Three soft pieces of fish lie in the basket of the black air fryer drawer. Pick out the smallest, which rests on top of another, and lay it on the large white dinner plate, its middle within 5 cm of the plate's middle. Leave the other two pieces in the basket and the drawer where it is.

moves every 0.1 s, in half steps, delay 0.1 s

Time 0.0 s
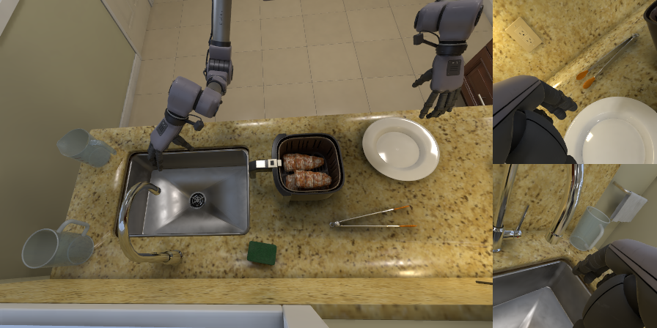C567 R425668325497599483418488445096t515488623i526605624m505606625r484606622l460602603e458671413 L621666365500600500499500600096t515512623i526395624m505394625r484394622l460398603e660642459

hold
B500495496
B500483487
B499467474
B498453464
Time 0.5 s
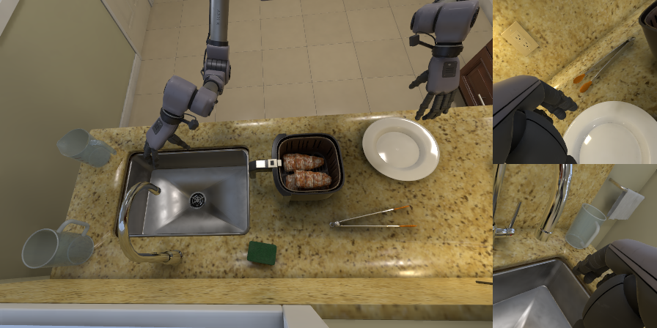C567 R414669329497599484415488448096t515488623i526605624m505606625r484606622l460602603e449671416 L611665362500600500503500600096t515512623i526395624m505394625r484394622l460398603e653642454

B498447459
B499449461
B499457466
B499470476
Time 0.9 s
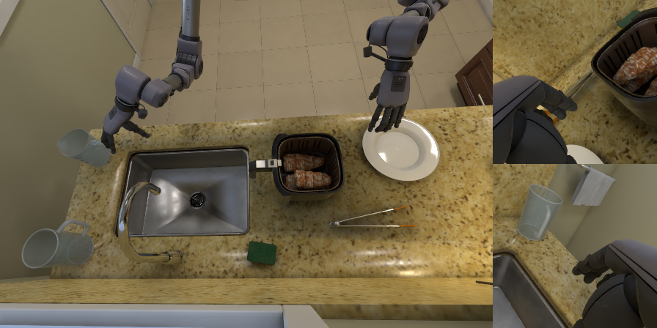C567 R376668345495599484410488458096t515488623i526605624m505606625r484606622l460602603e422671426 L576666354500600500514500599096t515512623i526395624m505394625r484394622l460398603e629642441

B499486489
hold
hold
hold
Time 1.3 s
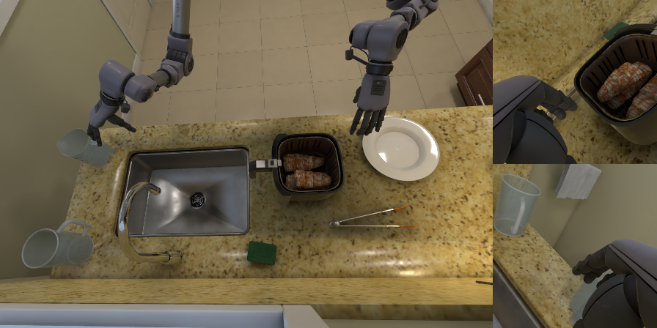C567 R371669348495599484409488460096t515488623i526605624m505606625r484606622l460602603e418671429 L571666353500600500516500599096t515512623i526395624m505394625r484394622l460398603e625642439

hold
hold
hold
hold
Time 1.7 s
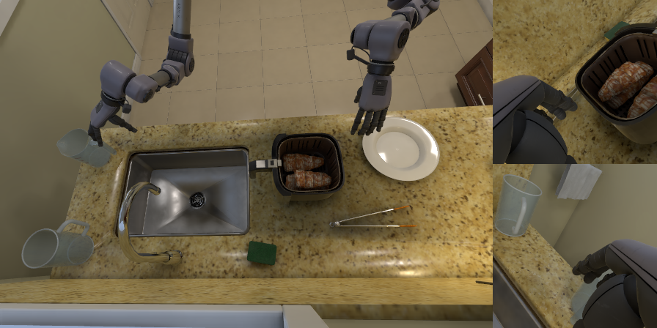C567 R371668348494599484409488460096t515488623i526605624m505606625r484606622l460602603e418671428 L571666353500600500516500599096t515512623i526395624m505394625r484394622l460398603e625642439

Lm500505500r500501500
Lm500529496r502518501l501505503
Lm500553477r504548490l507532506
Li500501500m500552460r505562461l512559488
Lm500531456r503543449l511555462
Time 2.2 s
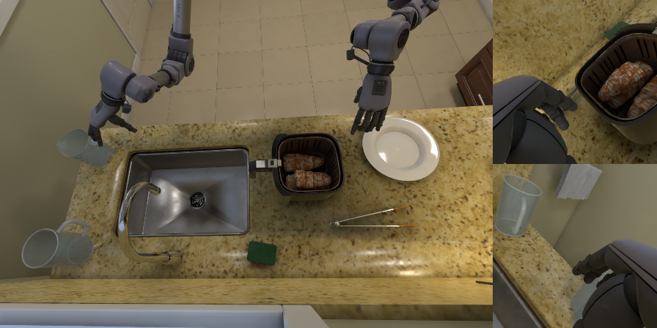C567 R371668348494599484409488460096t515488623i526605624m505606625r484606622l460602603e418671428 L571666353500600500516500599087t515512623i526395624m505425620r486416622l462408608e625642439

Lm500511471r501517461l505529452
Lr500502480l501506469
Ll500501490
L501500498t500499500i499505501m500500499r500500496l500500497
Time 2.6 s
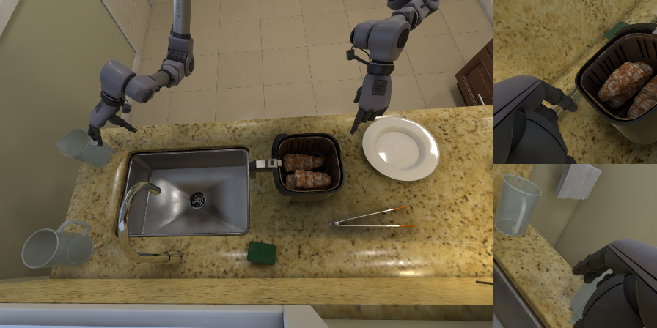C567 R371668348494599484409488460096t515488623i526605624m505606625r484606622l460602603e418671428 L571666353500600500516500599071t515512623i526396624m505456575r489460570l473462563e625642439

L497500485500498500500t500496501i499509501
L487502470499496502500t500492501l500499498
L472506460500494504500t500494502i500503501
L467508443500490504500t500490502i500506501m500500499r500500498l500500498
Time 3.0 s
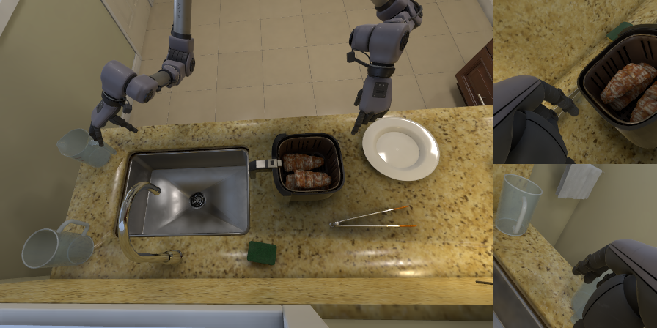C567 R371669348494599484409488460096t515488623i526605624m505606625r484606622l460602603e418671428 L570666350499600500515501599063t515508624i525404626m505457574r489460567l473462560e614656436

L462508427500490504500t500498500i500501500m500500501r500500499l500500499
L453510415502488505500i500501500m500500501
L450510412502488505500t500497500i500504500m500500498r500500499l500500499
L451508414500488504500t500490501i499511501r500500497l500500497
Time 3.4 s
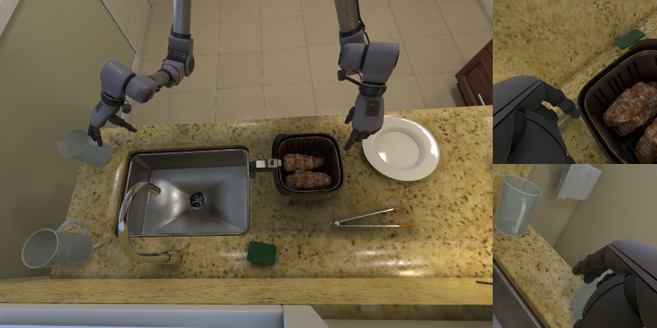C567 R370668348494599484409488460096t515488623i526605624m505606625r484606622l460602603e418671428 L560668333493600500506500600056t515503625i525406626m505457575r489460565l473462559e571674415

L457508420500488504500t500501500i500498500m500500501r500500501l500500501
L464508435500490504500t500504499i501493499m500500502
L476506453499492502500
L488502475
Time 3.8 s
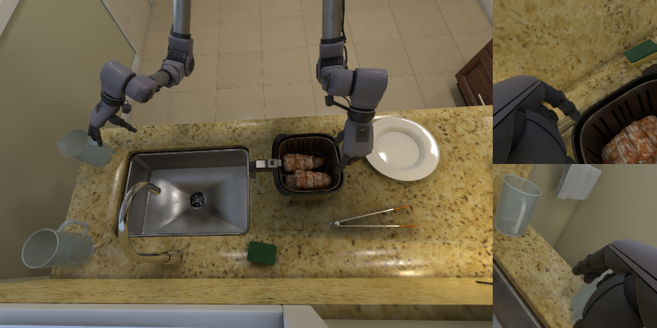C567 R370668348494599484409488460096t515488623i526605624m505606625r484606622l460602603e418671428 L552669319490599500499500600053t515500625i525408626m505457574r489460565l473462559e558672406

hold
L500500500
hold
L496504500499500502500
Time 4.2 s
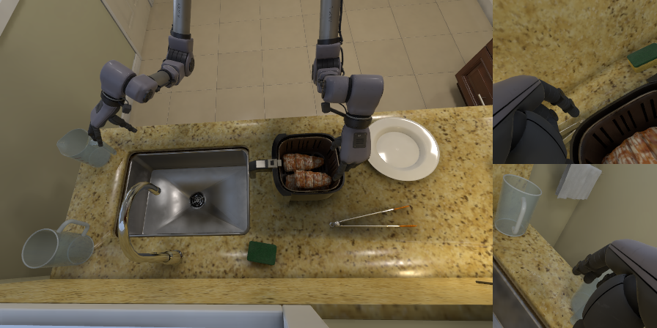C567 R371669348494599484409488460096t515488623i526605624m505606625r484606622l460602603e418671428 L551670316490600500497500600057t515503624i525404626m505456575r489460566l473462559e555671404

L480516498500498504500
L462534498500498509500
L447556497500496513500
L443576496500496513500
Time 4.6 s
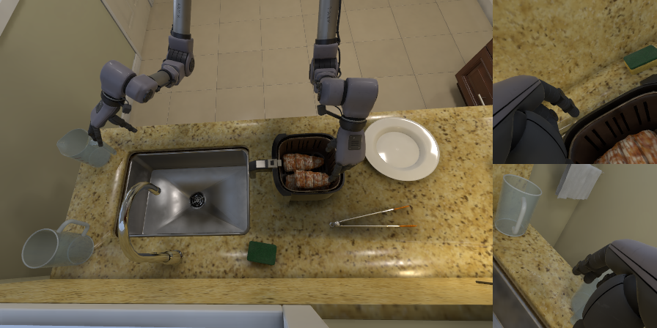C567 R371668348494599484409488460096t515488623i526605624m505606625r484606622l460602603e418671428 L546673316487599499496500600057t515503624i525404626m505456575r489460566l473462559e551672406

L456590497499496511500
L478592499499498506500
L496578500
L500562500
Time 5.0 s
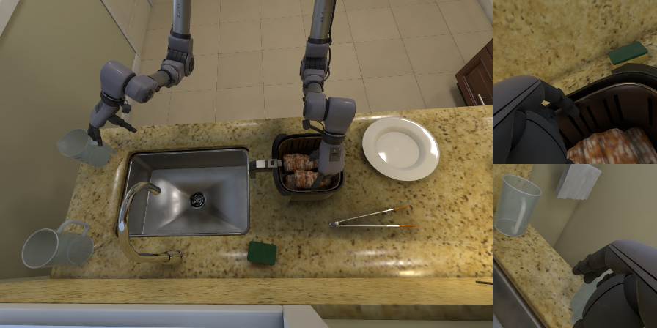C567 R370668348494599484409488460096t515488623i526605624m505606625r484606622l460602603e418671428 L537693315479598499494500600057t515503624i525404626m505456575r489460566l473462559e546677415

L500550500
L500538500
L500522500
hold
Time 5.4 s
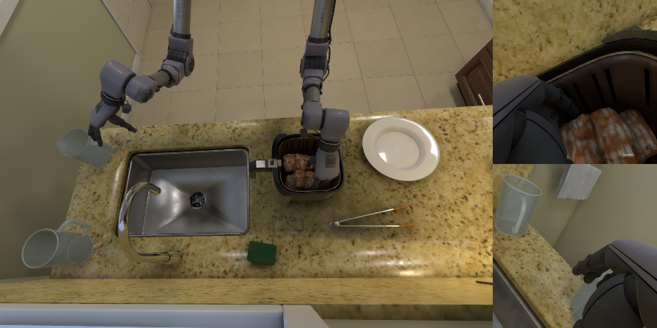C567 R371668348494599484409488460096t515488623i526605624m505606625r484606622l460602603e418671428 L537702315479598499494500600057t515503624i525404626m505456575r489460566l473462559e546678418

hold
Lt500498500i500502500
Lt500495500i500506500
Lt500492500i499509500
Lt500490500i499510500
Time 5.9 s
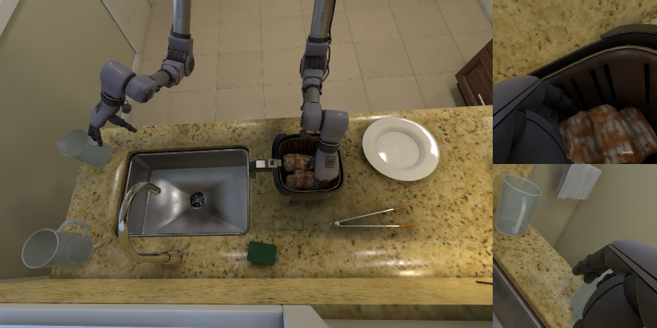C567 R371668348494599484409488460096t515488623i526605624m505606625r484606622l460602603e418671428 L537703315479598498494500600054t515500624i525407626m505456575r489460566l473462559e546678418

Lt500489500i499510500
Lt500489500i499511500
Lt500499500i500502500
Lt500496500i499506500m500500498r500500499l500500499
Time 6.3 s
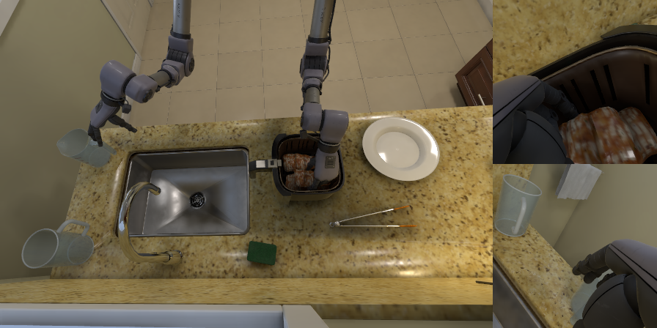C567 R371668348494599484409488460096t515488623i526605624m505606625r484606622l460602603e418671428 L537703315479598498494500600035t515488625i524419626m505456575r489460566l473462559e546678418

Lt500492499i499510499m500500497r500500497l500500497
Lt501489499i499513499m500500497
L500498500t501489499i499512498m500500497r500500497
L500482500t501489499i499512498m500500497r500500497l500500498
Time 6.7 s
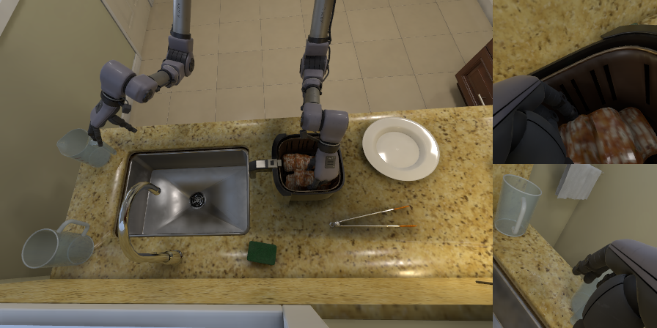C567 R371668348494599484409488460096t515488623i526605624m505606625r484606622l460602603e418671428 L537703315479598498494500600030t515485624i523423625m505456572r489460564l473462557e546678418

L500460500t501489499i499511498m500500497l500500498
L499438502t501489498i499511498m500500497r500500497l500500498
L499420502t501490499i499509499m500500497l500499498
L498404504t501493499i499507499m500500497r500499497l500499498
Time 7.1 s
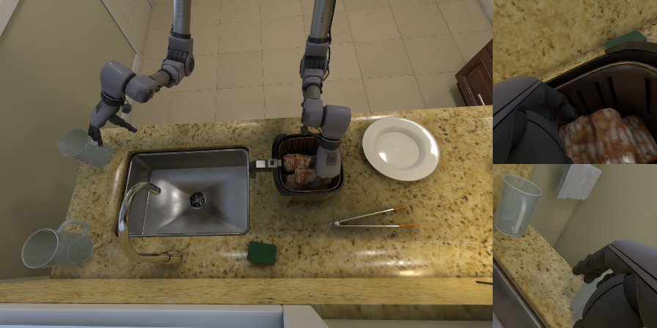C567 R371668348494599484409488460096t515488623i526605624m505606625r484606622l460602603e418671428 L537696315479598498494500600025t514482624i523427625m505456568r489460560l473462555e546677416

L498398504t501495500i500505500m500500497
L498412504t501496500i500504500m500499499r500499499l500499499
L498434504t501496500i500504500m500500502r500500501l500500501
L499464502t501496499i500504499m500500503r500500503l500500502
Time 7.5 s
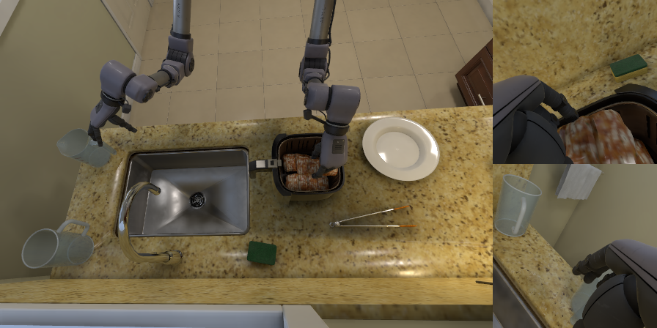C567 R371668348494599484409488460096t515488623i526605624m505606625r484606622l460602603e418671428 L537676316479598498494501600027t514483624i523426626m505456565r488459558l473461553e544673409

L500488500m500501504r500501504l500501503
Lt501496499i500504499m500500504l500501503
Lt501496500r500500503
Lm500500502r500500502l500500502
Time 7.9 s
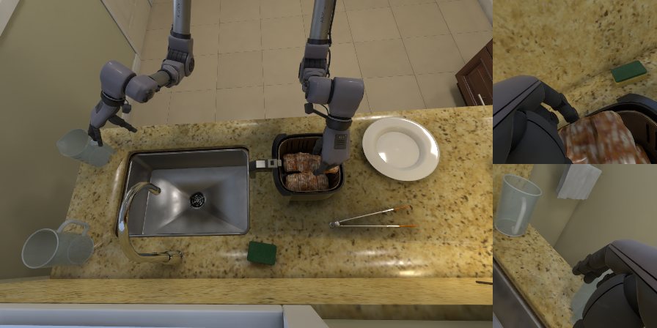C567 R371668348494599484409488460096t515488623i526605624m505606625r484606622l460602603e418671428 L536671316479598498494500600028t514484624i523425626m505457569r489460562l473462556e543672407

Lt501495500
Lt501493499i499506499
Lm500500499r500500499l500500499
L508500502500498500500
L527498510500490500500t501495500
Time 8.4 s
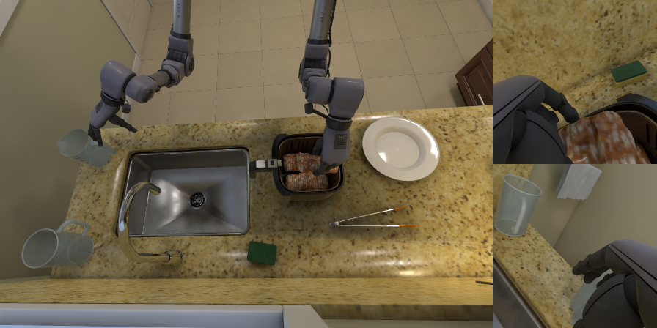C567 R370668348494599484409488460096t515488623i526605624m505606625r484606622l460602603e418671428 L537671316479598498494500600027t514483624i523425626m505457571r489459563l473462557e543672407

L551498519500480500500i500505500
L576500528500472500500t501496500
L592500532500466500500i500504500
L599500535500462500500m500500501r500500501l500500501
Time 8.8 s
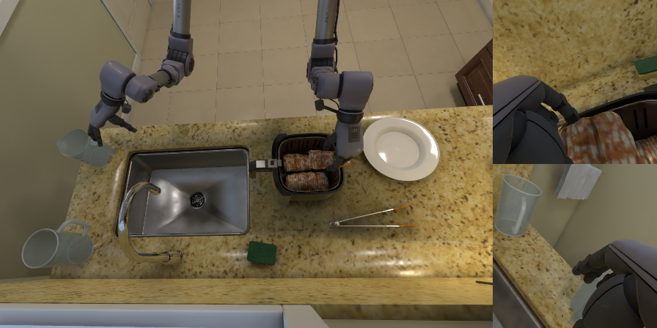C567 R370668348494599484409488460096t515488623i526605624m505606625r484606622l460602603e418671428 L552671322479598494474500597028t514484625i523425626m505457570r489459562l473462556e556675411

L597500534500462500500t501496500
L599500535502462501500i500504499m500500502
L597498534503464499500r500500501l500500501
L599498535501462498500
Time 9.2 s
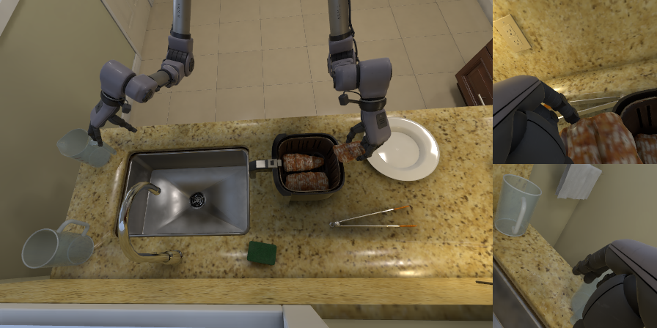C567 R370668348494599484409488460096t515488623i526605624m505606625r484606622l460602603e418671428 L570671328481598490451500587029t514485625i523425626m505457572r489459563l473462557e571676417

L596500533500462500500r500500501
L599500535500462500500
L599498535501464498500t501494499i500505499
L597502534500462500500m500500499r500500499l500500499
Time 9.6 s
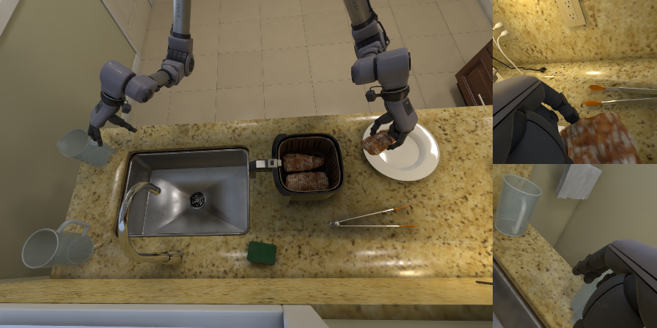C567 R371668348494599484409488459096t515488623i526605624m505606625r484606622l460602603e418671428 L591671335485598485429500571029t514484625i523424626m505457572r489460564l473462558e596668427

L592506532500462500500i500506499
L588512531500464500500t501494499
L584518530500466500500t501493499i499507499m500500498r500500498l500500499
L577534526500466500500l500500498
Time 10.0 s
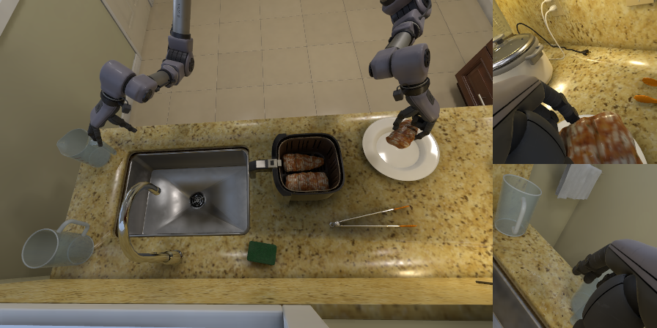C567 R370668348494599484409488459096t515488623i526605624m505606625r484606622l460602603e418671428 L611674342490598482413500549028t514483624i523425626m505457571r489460563l473462557e622647438

L574550524500466500500m500500498
L550560518500474500500t501495500i500506500
L528564511500482500500i500505500
L509568505500486500500t501496500i500504500m500500501l500500501
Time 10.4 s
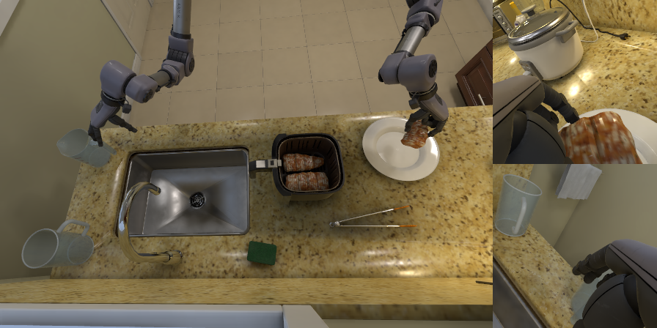C567 R371669348494599484409488460096t515488623i526605624m505606625r484606622l460602603e418671428 L624685346493598480405500530027t514483624i523425626m505457569r489459562l473462555e629634443

L504576502499488497500t501496500r500500501
L503586499498490499500i500504499m500500502l500500502
L497584501500492500500m500500502r500500502
L497570501t501496499
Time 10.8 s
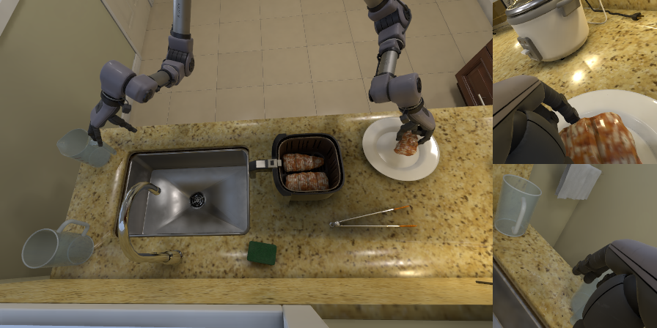C567 R370668348494599484409488460096t515488623i526605624m505606625r484606622l460602603e418671428 L625702347495598479402500522029t514484625i523425626m505457571r489460563l473462557e614658445

L498552499m500500501l500500501
L501542498m500500501r500500501
L500526500498498499500t501494500
L500510500t501492500i499507499m500500499r500500499l500500499
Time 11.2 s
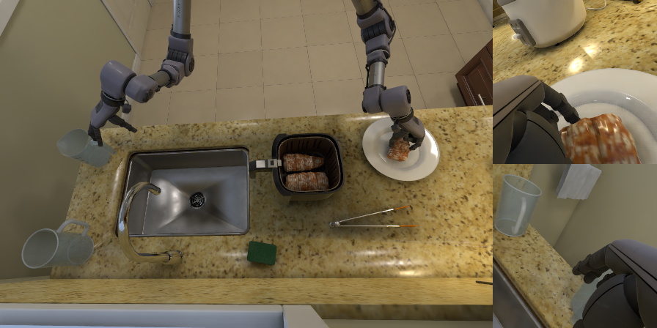C567 R371668348494599484409488460096t515488623i526605624m505606625r484606622l460602603e418671428 L625713347496598480402500521029t514485624i523425626m505457572r489460564l473462558e605667445

Lm500500498r500500498l500500498
Lt501494499m500500497r500500497
L500500500i500505499
Lt501498500i500502500m500500499r500499500
Lt501507501i501492501m500500502r500500502l500500502
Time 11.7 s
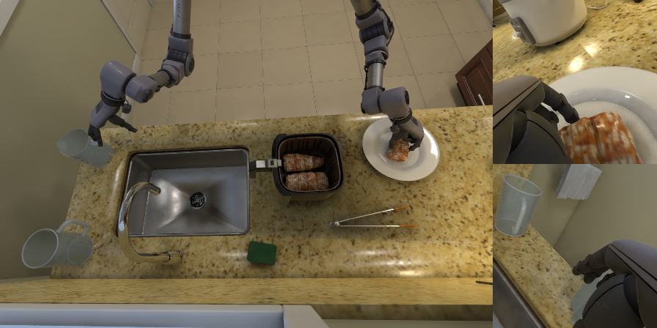C567 R371668348494599484409488460096t515488623i526605624m505606625r484606622l460602603e418671428 L625713347496598479402500520027t514483624i523426626m505457569r489460562l473462556e604668445

Lt501515500i502484500m500500504r500501504l500500503
Lt501515499i502484499m500500505r500501504l500500503
Lt500511499i501489499m500500503
hold
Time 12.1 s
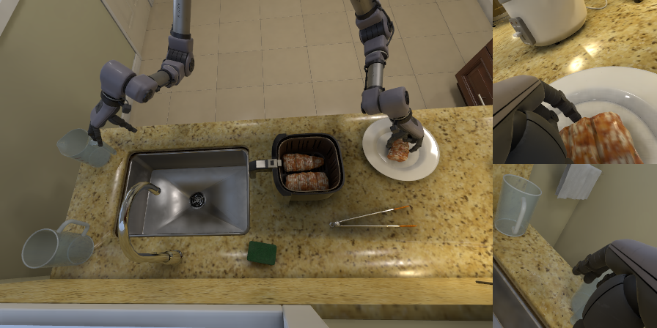C567 R371668348494599484409488460096t515488623i526605624m505606625r484606622l460602603e418671428 L625713347496598479402500520047t515496625i524411626m505457573r489460565l473462559e604668445

Li500499500
hold
L500482500496500498500
L499458502492500493500
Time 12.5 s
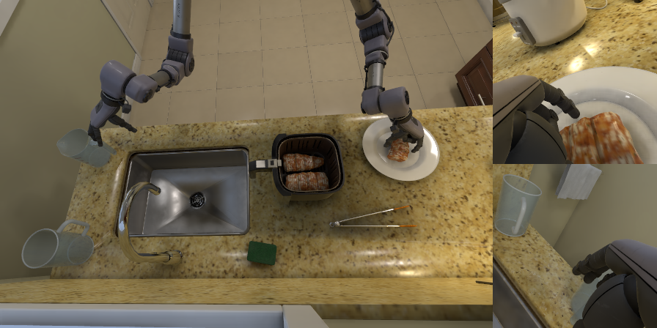C567 R370668348494599484409488460096t515488623i526605624m505606625r484606622l460602603e418671428 L625713347496598479402500520055t515501624i525407626m505457574r489460566l473462559e604668445

L497438505483500489500t500503500i500496500
L493428512477500483500t500507500i501493500
L487434520474500481500t500509499i501493500
L482448524470500479500t500508499i500493499
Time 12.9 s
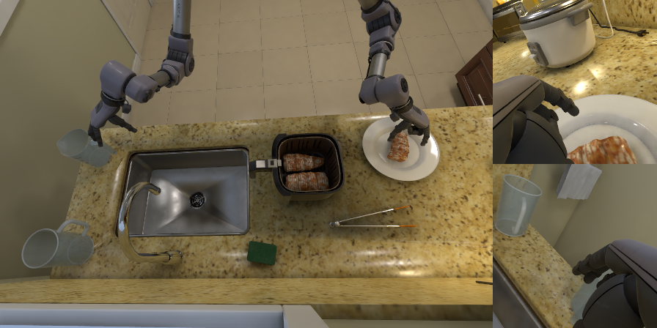C567 R371668348494599484409488460096t515488623i526605624m505606625r484606622l460602603e418671428 L625699348506594466403513519063t515507624i525401626m505457574r489460566l473462559e609663450

L481460526468500478500
L479466525468500478500
L481466526470500479500
L481468526470500479500
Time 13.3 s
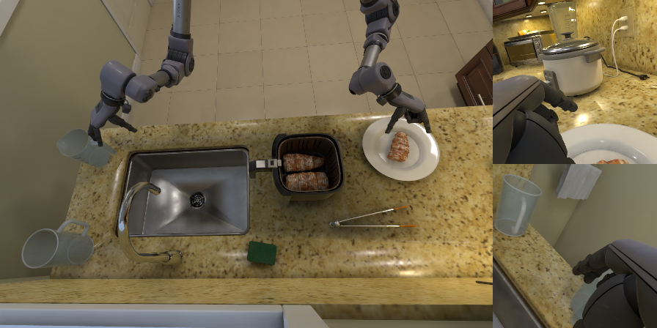C567 R370668348494599484409488460096t515488623i526605624m505606625r484606622l460602603e418671428 L621690353520582446406532514071t515512623i526395625m505457574r489460566l473462559e610662460

L481468526470500479500
L481470526470500479500
L485474524473502483500
L489482517480502487500
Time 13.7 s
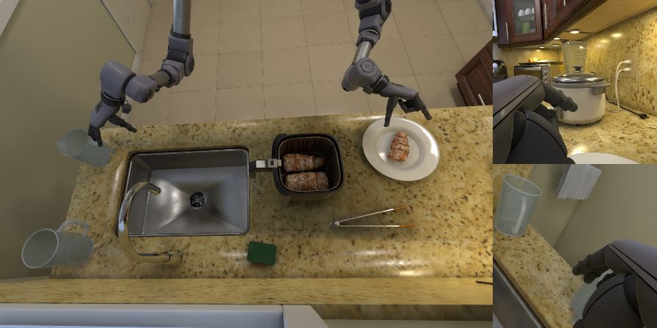C567 R370668348494599484409488460096t515488623i526605624m505606625r484606622l460602603e418671428 L617682358531565430412547505071t515512623i526395625m505457574r489460566l473462559e606664469

L495488509487500491500
L496496503
hold
hold
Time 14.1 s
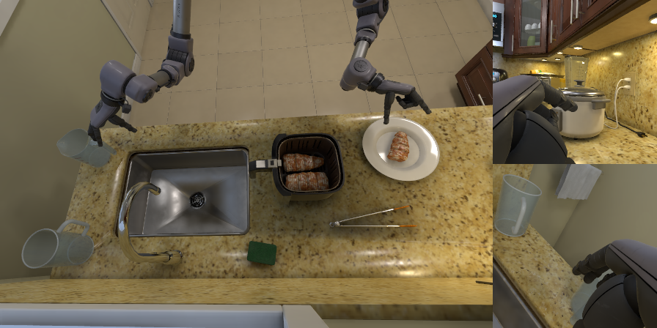C567 R370668348494599484409488460096t515488623i526605624m505606625r484606622l460602603e418671428 L616680360534557425415552502071t515512623i526395625m505457574r489460566l473462559e605664473

hold
hold
hold
hold
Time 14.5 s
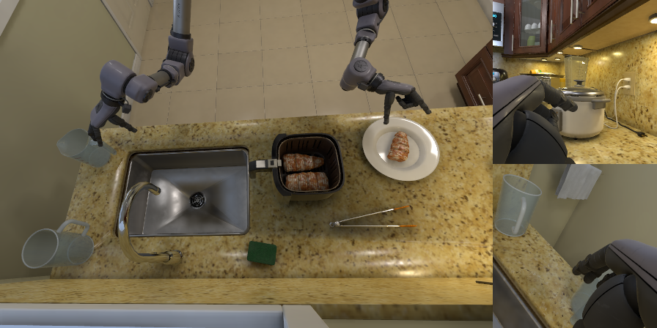C567 R371668348494599484409488460096t515488623i526605624m505606625r484606622l460602603e418671428 L616680360534557425415552502071t515512623i526395625m505457574r489460566l473462559e605664473

hold
hold
hold
hold
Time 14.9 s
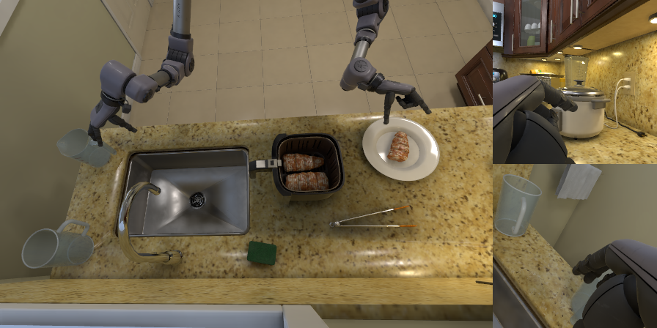C567 R371668348494599484409488460096t515488623i526605624m505606625r484606622l460602603e418671428 L616680360533557425415552502071t515512623i526395625m505457574r489460566l473462559e605664473

done
